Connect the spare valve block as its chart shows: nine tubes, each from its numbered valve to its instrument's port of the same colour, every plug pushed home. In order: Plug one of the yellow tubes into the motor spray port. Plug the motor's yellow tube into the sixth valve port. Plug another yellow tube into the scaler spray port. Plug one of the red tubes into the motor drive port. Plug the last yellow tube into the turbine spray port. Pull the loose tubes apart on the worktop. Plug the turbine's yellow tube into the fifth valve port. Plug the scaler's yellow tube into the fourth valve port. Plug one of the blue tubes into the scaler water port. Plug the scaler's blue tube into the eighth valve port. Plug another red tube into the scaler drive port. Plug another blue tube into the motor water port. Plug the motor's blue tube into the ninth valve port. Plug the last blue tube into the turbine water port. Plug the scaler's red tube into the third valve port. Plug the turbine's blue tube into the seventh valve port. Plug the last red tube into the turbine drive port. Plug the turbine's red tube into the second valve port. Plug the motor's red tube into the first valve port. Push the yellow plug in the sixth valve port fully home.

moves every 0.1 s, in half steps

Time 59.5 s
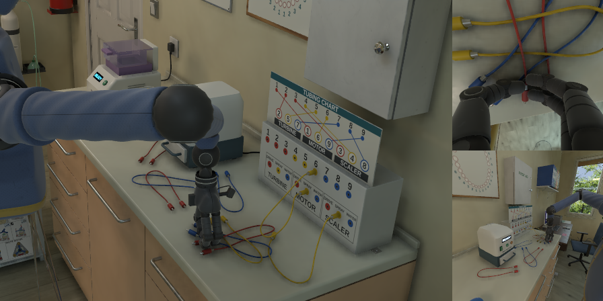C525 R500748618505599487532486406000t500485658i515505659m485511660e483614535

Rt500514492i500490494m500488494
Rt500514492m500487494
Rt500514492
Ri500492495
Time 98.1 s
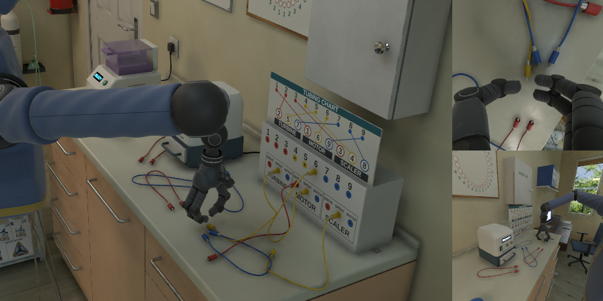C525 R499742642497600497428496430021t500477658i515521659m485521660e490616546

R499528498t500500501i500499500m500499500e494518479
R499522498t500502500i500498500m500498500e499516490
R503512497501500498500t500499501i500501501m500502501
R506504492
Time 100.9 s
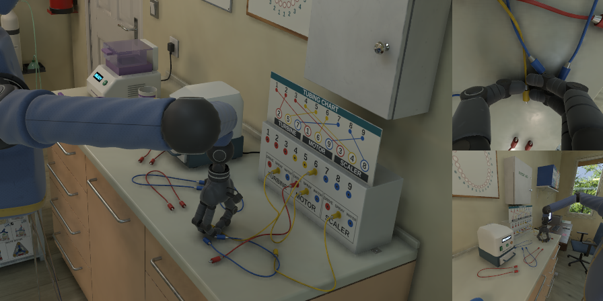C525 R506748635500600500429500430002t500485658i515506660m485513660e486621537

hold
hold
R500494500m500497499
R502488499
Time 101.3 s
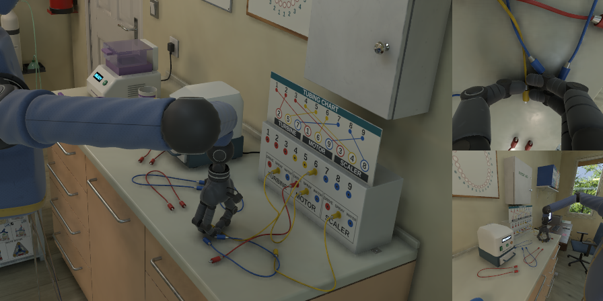C525 R506748635500600500429500430002t500485658i515506660m485513660e486621537

R501476498
R501464496t500503499i500497499m500497499
R501454498t500504498e490480492
R500450500m500496498e488472495
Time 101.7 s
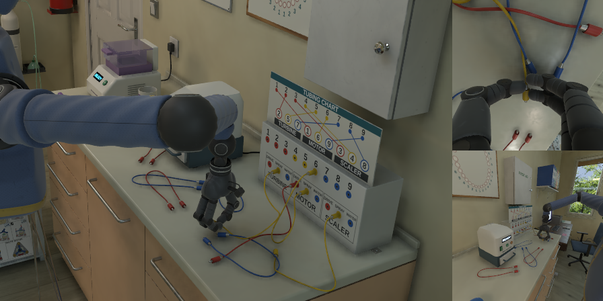C525 R507741634500600500429500430001t500486659i515506660m485512660e484618535

R500448500t500505498i500496498e488476495
R500452500t500505497m500495498
R498464501t500506497i500495498
R498478501i500495497m500494497
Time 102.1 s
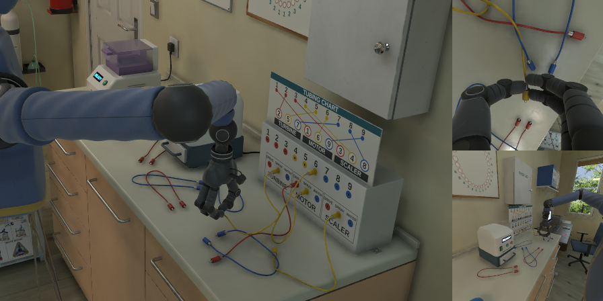C525 R508732634500600500429500430000t500486659i515505660m485512660e482613534

R498488501t500507496
Rt500508496i500494497m500493497
hold
Rt500508495i500494496
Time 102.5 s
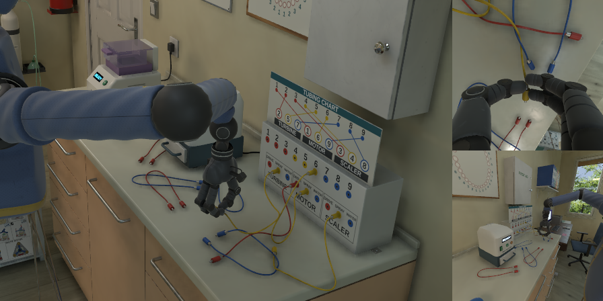C525 R508731633500600500429500430000t500487659i515505660m485512660e482612534

Rt500509495i500493496m500492496
Rm500491496
Rt500510494
Rt500511493i500492495m500490495
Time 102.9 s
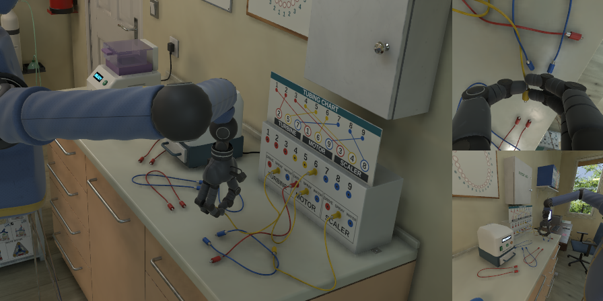C525 R508731633500600500429500430000t500487659i515504660m485512660e482612534

hold
Rt500512493i500492495m500489495
Ri500491495
Rt500513492i500491494m500488494
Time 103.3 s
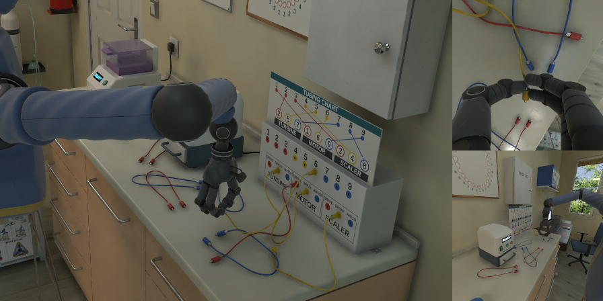C525 R508731633500600500429500430000t500487659i515503660m485512661e482612534

hold
hold
Rt500514491i500490494m500487493
hold
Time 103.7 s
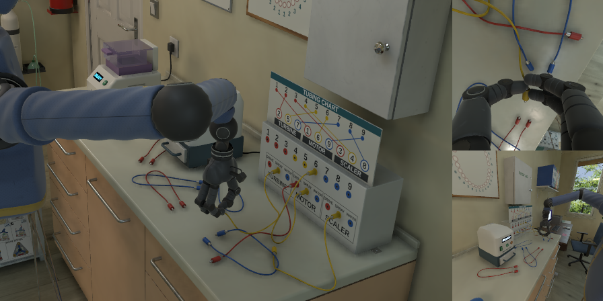C525 R508731633500600500429500430000t500487659i515503660m485512661e482612534

Rt500515490i500490493m500486492
hold
hold
hold
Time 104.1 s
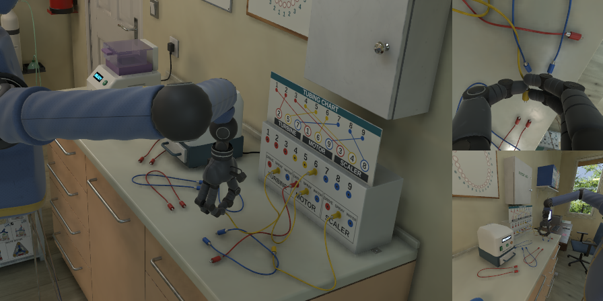C525 R508731633500600500429500430000t500487659i515502659m485512661e482612534

hold
hold
hold
hold
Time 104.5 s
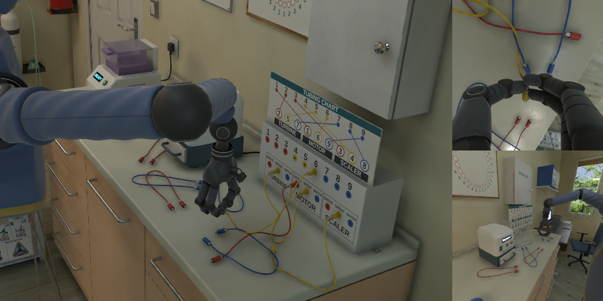C525 R508731633500600500429500430000t500487659i515502659m485512661e482612534

hold
hold
hold
hold
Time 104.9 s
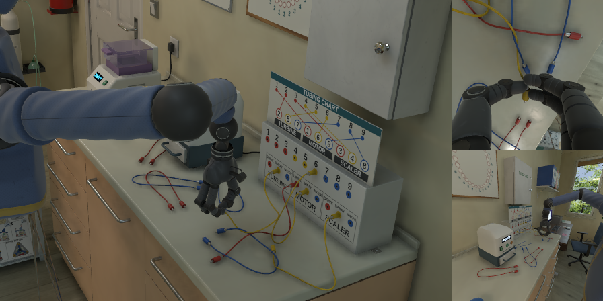C525 R508731633500600500429500430000t500487659i515502659m485512661e482612534

hold
hold
hold
hold
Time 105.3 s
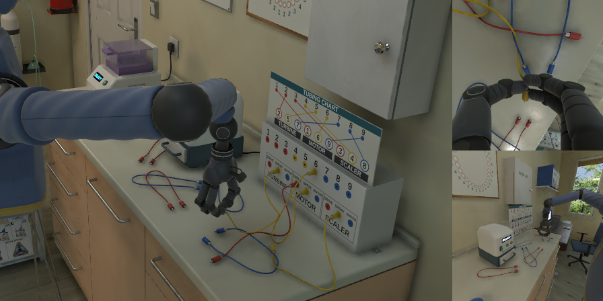C525 R508731633500600500429500430000t500487659i515502659m485512661e482612534

hold
hold
hold
R493494498500498500500
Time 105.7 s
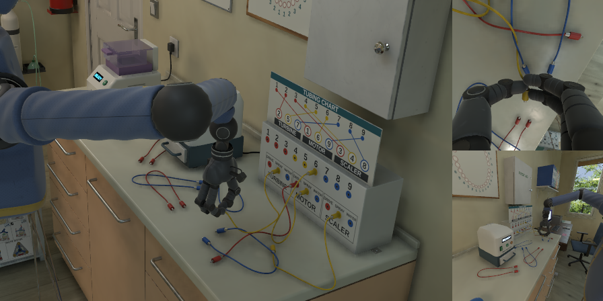C525 R508731633500600500429500430000t500487659i515502659m485512661e482612534

R488490493500496500500
R481484484500492500500
R473480476498488501500
R464476468498486499500
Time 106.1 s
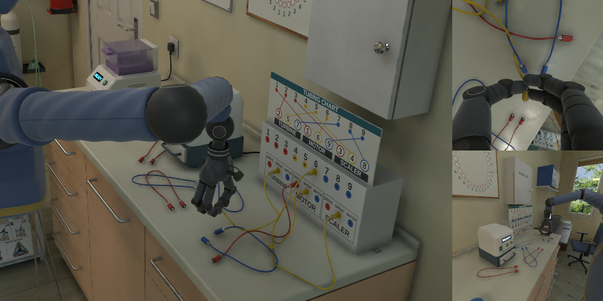C525 R504728630499600500433500425000t500487659i515502659m485512661e479612530

R463472463499484498500
R464472458500484500500e459500447
R469472455500484500500
R476476451498484501500
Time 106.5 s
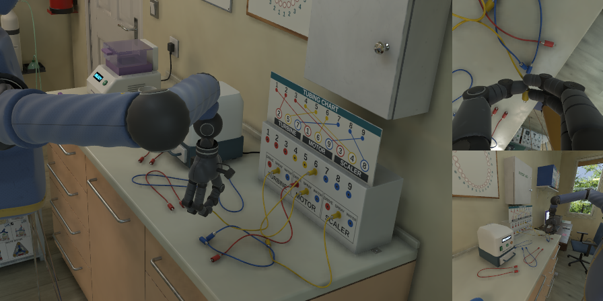C525 R497723620501600500443501418000t500487659i515502658m485512661e470612519

R486478448499484502500
R493480444499484502500
R497482443498484501500
R496484449498486501500e462516459
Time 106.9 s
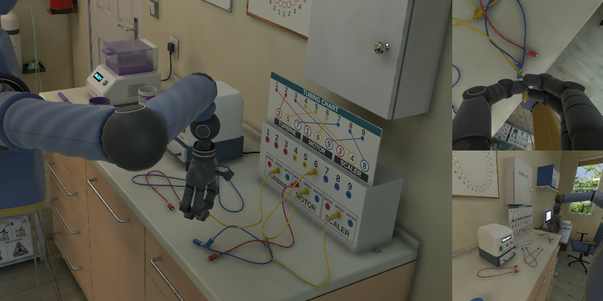C525 R495719608500600500453500412000t500487659i515502658m485512661e461616507

R497486459498490501500
R499490473498494499500
R498494486498496499500
R498494494
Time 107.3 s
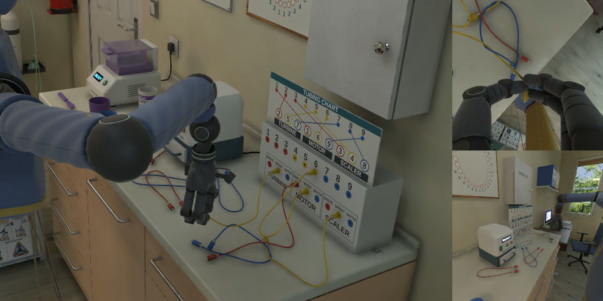C525 R496717601500600500459500409000t500487659i515501658m485512661e457618503

R498496499
R496496501500500500500
hold
hold
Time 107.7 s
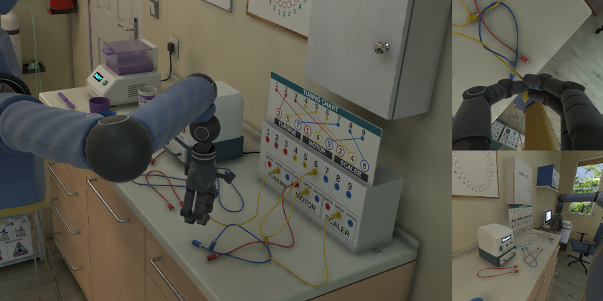C525 R495717600500600500459500409000t500487659i515501658m485512661e456618502

hold
hold
hold
R494502510500502500500
R491508521500504500500
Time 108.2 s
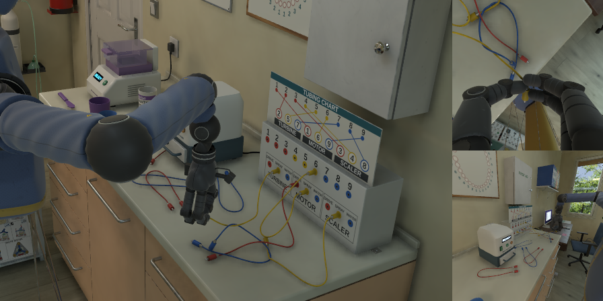C525 R495717601500600500458500409000t500487659i515501658m485512661e457618503

R487516537500508500500e520490521
R483524550500512500500e531488531
R481528559500514500500e539494537
R481530561502514499500e538494541
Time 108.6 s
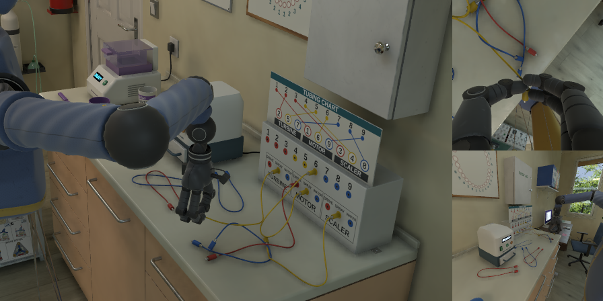C525 R492723611500600499451499413000t500487659i515501658m485512661e465614511

R481530561502514499500
R479530560502514499500
R481530559502514499500
R484532556502514499500
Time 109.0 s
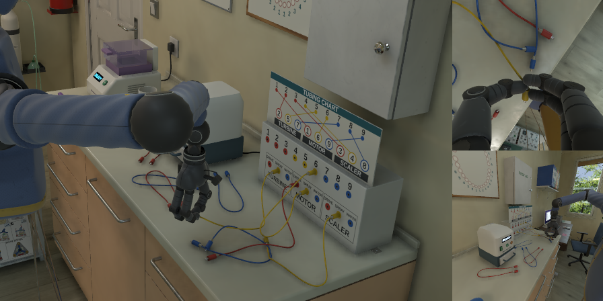C525 R489731624500600499442499419000t500487659i515501658m485512661e475613523

R488532549502512499500
R493532543502508499500e529508538
R496532538502508499500
R495532536502508499500
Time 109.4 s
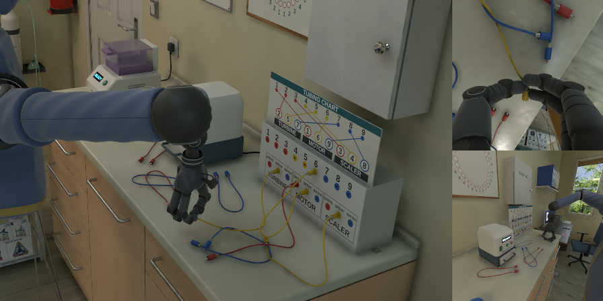C525 R488738634500600499436500423000t500487659i515501658m485512661e483614534

R497528526
R497524518500502500500
R498520509
R497518503
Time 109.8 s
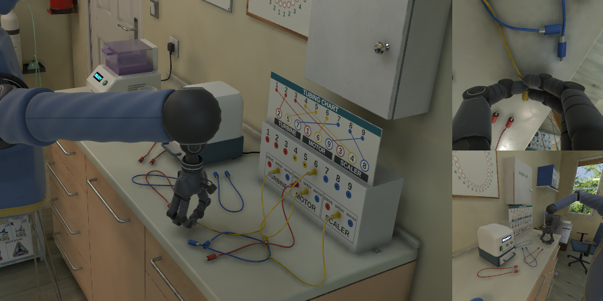C525 R487745638500600499434499425000t500487659i515501658m485512661e487617540

R498512501502500499500
R498506501i500491495
Rt500509494i500498498m500492495
Rt500497499i500511501m500502498
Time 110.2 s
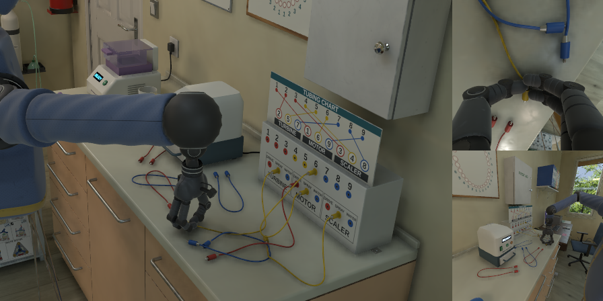C525 R488747638500600500434500425000t500487659i515501658m485512661e487619539

Rt500490499i500520502m500510499
Rt500487500i500519501m500511499
Ri500514501m500509501
Rt500496500i500506500
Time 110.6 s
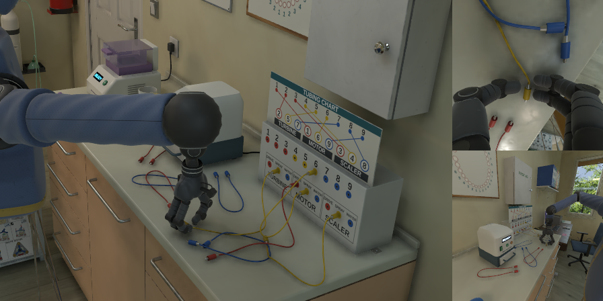C525 R488747638500600500434500425023t500476659i515521660m485521660e487619539

hold
Rt500501500
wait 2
R496492501
R496486501
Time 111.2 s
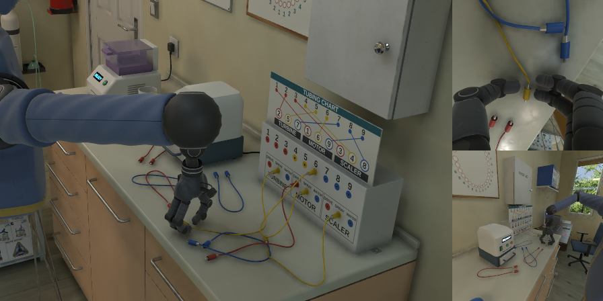C525 R487747638500600500434500425024t500476659i515523660m485523660e487618539

R498474501e492486494
R498462501
R499452502
R496452501
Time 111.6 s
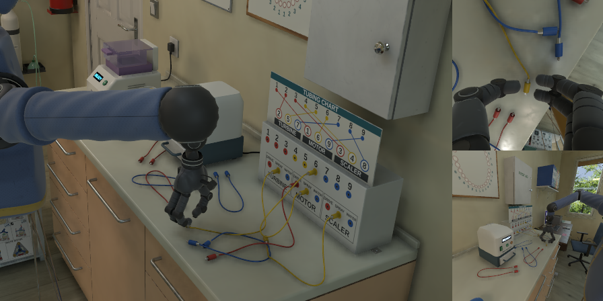C525 R487739638500600500434500425024t500476659i515523660m485523660e485614538

R498460501
R498472501
R499484502
hold
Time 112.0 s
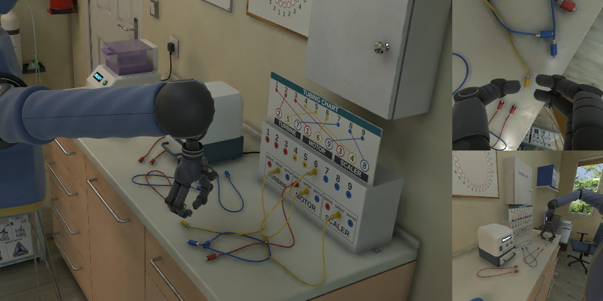C525 R487733638500600500434500425024t500476659i515523660m485523660e483611536

hold
R496498501
R498498501
R504494499500504500500
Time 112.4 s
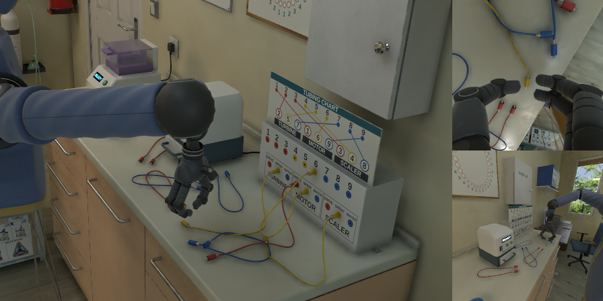C525 R488733638500600500434500425024t500476659i515523660m485523660e483611536

R514490498500508500500e493498491
R532482495500516500500e491494490
R549476491500522500500e489494489
R567468486499530498500e488496487
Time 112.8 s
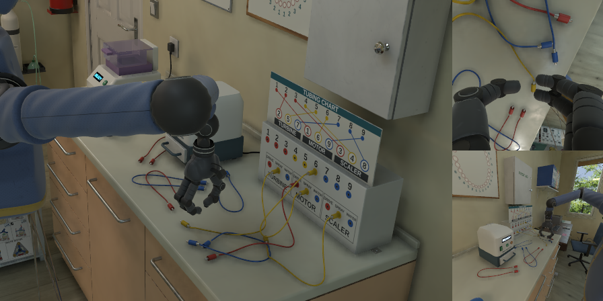C525 R497729636500600500424500435024t500476659i515523660m485523660e482610535

R577464485499536498500
R585460483498540499500
R586460483498542501500
R589458484499542498500e499492502
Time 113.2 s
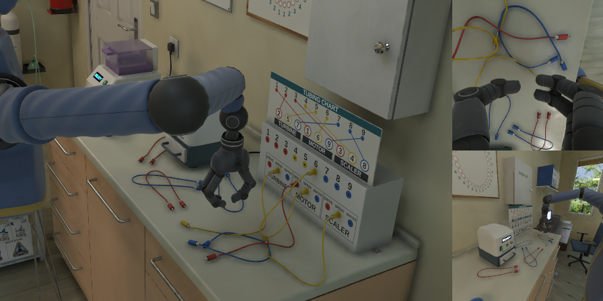C525 R516721632499600500408499461024t500476659i515523660m485523660e480609534

R587460484499540498500e500488508
R585460485499540498500e501472518
R581462484498538499500e501462525
R569464485498532499500e502472522
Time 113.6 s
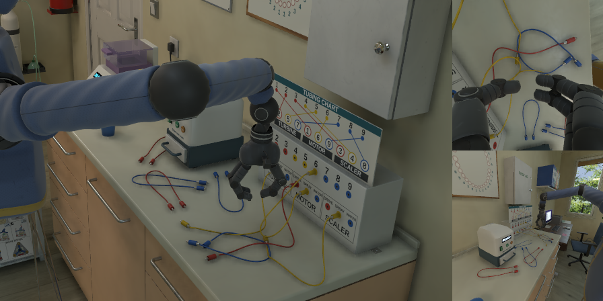C525 R535713628499600500401499490024t500476659i515523660m485523660e480602537

R555472489499526496500
R537480492499518496500
R522486496499512498500
R508492500
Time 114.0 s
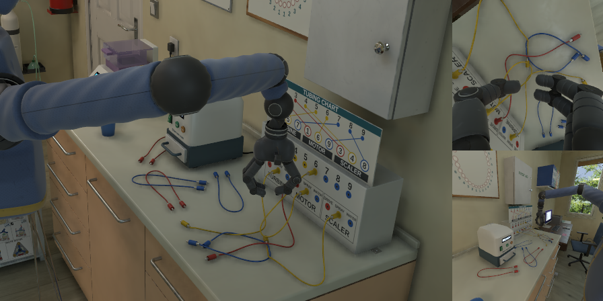C525 R543710626500600500400500502024t500476659i515523660m485523660e481601540

hold
hold
hold
hold
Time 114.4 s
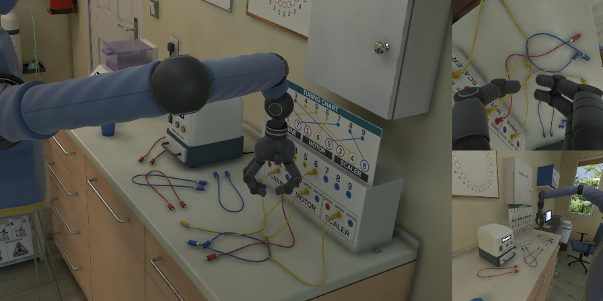C525 R543710627500600500400500502024t500476659i515523660m485523660e481601540

R495508497500506500500t500498500i500502500m500502500
R493520491500512500500
R489536484500518500500
R488548480500524500500
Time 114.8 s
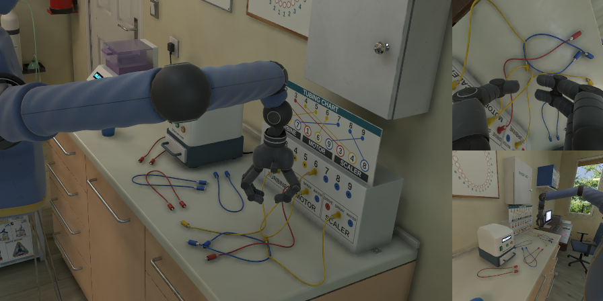C525 R541716624500600500401500513028t500474659i515525660m485524660e481604538

R485556477500528500500e500534479
R485556477499530498500e501534481
R485556477499530498500e500538477
R486556481500526500500e500538479
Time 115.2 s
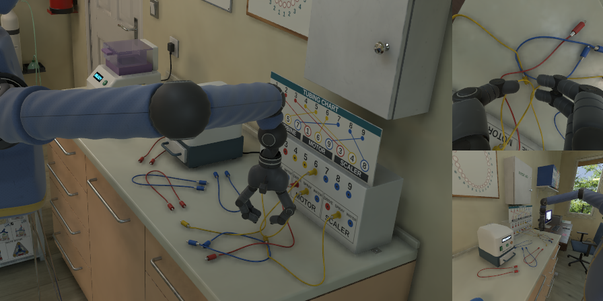C525 R539730618500600499406500535028t500474659i515525660m485524660e481611533

R491550488500520500500e503532487
R495544495500514500500e504526493
R499538502
R503532510500502500500
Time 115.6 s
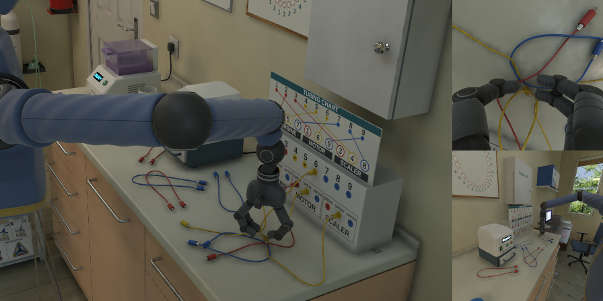C525 R539740618500600499410500543028t500474659i515525660m485524660e482616533

R503528512
R506522513
R506512513
R506504515
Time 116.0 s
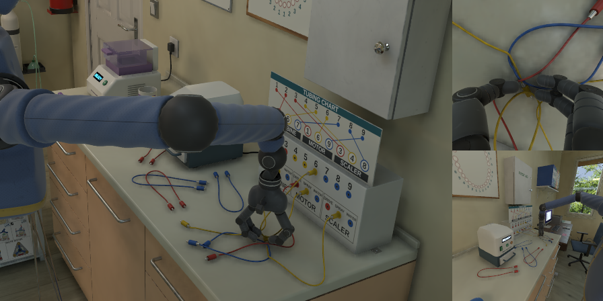C525 R541745620499600499410500543028t500474659i515525660m485524660e485619536

R506500515
R506500513
R502504508
R499510504
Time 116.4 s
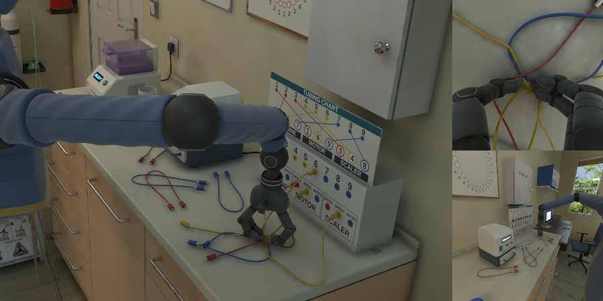C525 R542746622500600499410500543028t500474659i515525660m485524660e487619538

R499508502
R498504501
hold
hold
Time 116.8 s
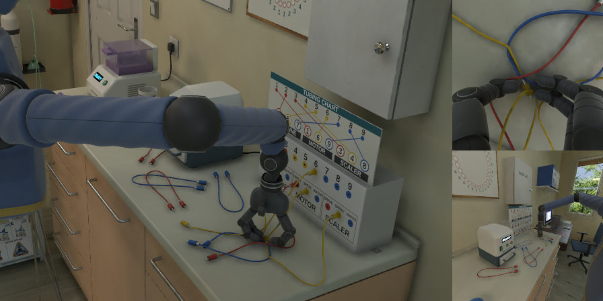C525 R542747622500600500410500543028t500474659i515525660m485524660e487620538

hold
R498498499499498498500t500502500m500499500
R498498494501494498500t500504498i500498499m500497499
R498498486502486499500t500502500i500499500m500499500
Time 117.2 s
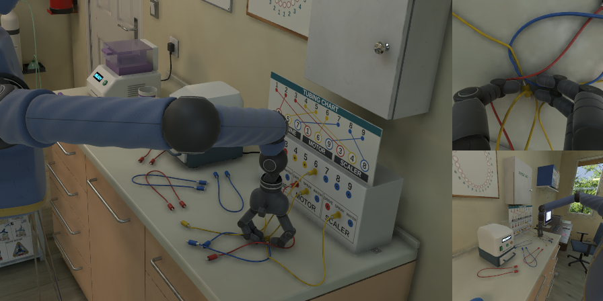C525 R542747621501600500408500540024t500477658i515524659m485523660e486620537

R496498478500480500500t500503499i500498500m500498499
R498498476500474500500t500504499i500497499m500497499e490494486
R499498473500468500500e489496484
R500498471500470500500e490516478
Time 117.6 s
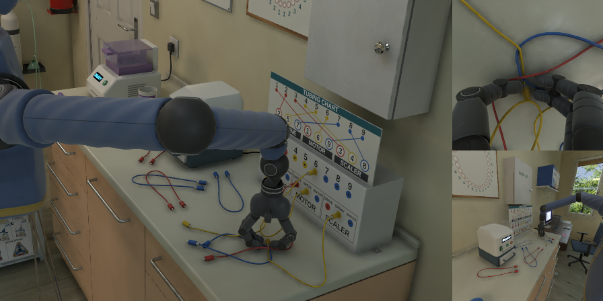C525 R542748615500600500402500520018t500480657i515521659m485521659e484619534

R500498469499476498500i500499500e491532474
R500498469499480498500t500499501e489524474
R500498471500480500500i500500501m500500501
R500496477500484500500
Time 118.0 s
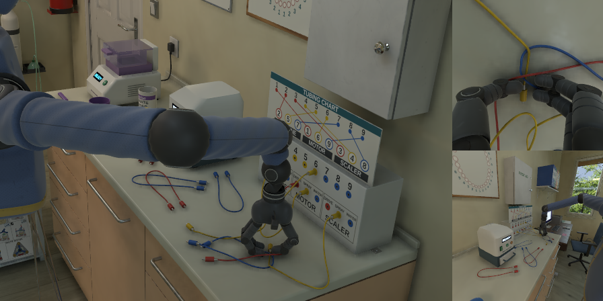C525 R543748609500600501400500504018t500480658i515521659m485520659e481623528

R499494482498488501500
R497488490498492501500
R498480499
R498470507
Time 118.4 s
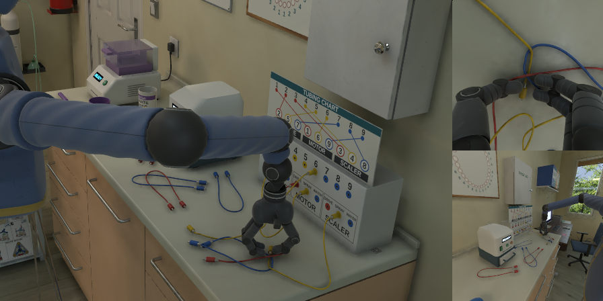C525 R543745607500600500400500499019t500480658i515521659m485520660e480622526

R496466516t500496501i500501501m500502500
R495468526
R497478526
R498490515
